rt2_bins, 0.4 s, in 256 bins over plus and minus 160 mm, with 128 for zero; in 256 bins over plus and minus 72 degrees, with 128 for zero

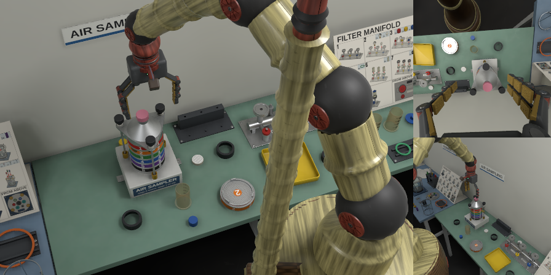R 505 447 361, 0 0 -100, -31 95 0, 122. Base. Camera -508 321 1500, 62 -1 -78, -2 -100 1

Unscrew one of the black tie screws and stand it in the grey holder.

0 155 124 130 129 128 114 102 128 128 128
